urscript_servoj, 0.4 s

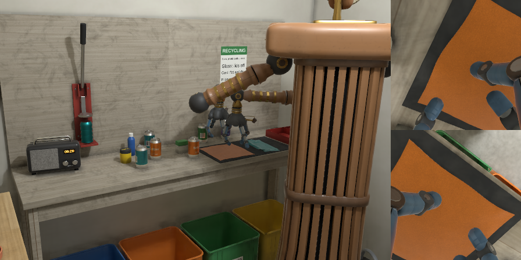R joints -40 61 -73 67 56 -92 -20, 320 460 86, 0 0 -100, -51 86 0, 60, tips 0 -40 179, 146 0 157, 0 40 179, -146 0 158. L joints 101 62 -99 112 61 -93 128, 461 579 85, -1 0 -100, 41 -91 0, 59, tips 0 40 179, 146 0 157, 0 -39 179, -146 0 158. Torso joints 515. Base. Camera -1853 336 739, 95 16 -26, 17 -99 1
servoj([-0.6907, 1.0594, -1.2687, 1.1619, 0.9829, -1.6116, -0.3428]) # right
rq_move(177) # right
set_thumb([0.000, -0.040, 0.179]) # right
set_index([0.146, 0.000, 0.157]) # right
set_middle([0.000, 0.040, 0.179]) # right
set_ring([-0.146, 0.000, 0.158]) # right
servoj([1.7550, 1.0800, -1.7228, 1.9612, 1.0602, -1.6295, 2.2283]) # left
rq_move(177) # left
set_thumb([0.000, 0.040, 0.179]) # left
set_index([0.146, 0.000, 0.157]) # left
set_middle([0.000, -0.039, 0.179]) # left
set_ring([-0.146, 0.000, 0.158]) # left
set_torso([0.515])
set_base([0.000, 0.000, 0.0000])

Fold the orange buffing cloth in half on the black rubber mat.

servoj([-0.7085, 1.0296, -1.2819, 1.1053, 0.9545, -1.5618, -0.3742]) # right
servoj([1.7711, 1.0341, -1.7598, 1.9180, 1.0080, -1.5833, 2.2118]) # left
rq_move(178) # left
set_index([0.146, 0.000, 0.158]) # left
set_middle([0.000, -0.040, 0.179]) # left
set_ring([-0.146, 0.000, 0.157]) # left
set_base([0.000, 0.000, -0.0002])
